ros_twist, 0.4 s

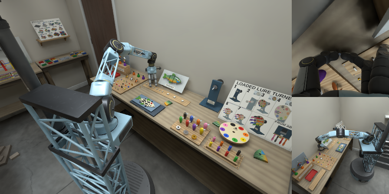R 908 49 15, 0 0 -100, -87 -49 0, 4, tips 0 -16 158, 30 118 163, 0 11 160, -30 120 160. Base. Camera -332 -458 773, 73 35 -59, 40 -92 -4

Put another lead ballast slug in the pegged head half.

twist: {linear: {x: -0.022, y: -0.009, z: 0.029}, angular: {x: 0.00, y: 0.00, z: 0.01}}
gripper: {position: 0.000}
thumb: {thumb_x: 0.000, thumb_y: 0.000, thumb_z: 0.000}
index: {index_x: 0.000, index_y: 0.000, index_z: 0.000}
middle: {middle_x: 0.000, middle_y: 0.000, middle_z: 0.000}
ring: {ring_x: 0.000, ring_y: -0.004, ring_z: 0.003}
cmd_vel: {linear: {x: 0.000, y: 0.000}, angular: {z: 0.000}}
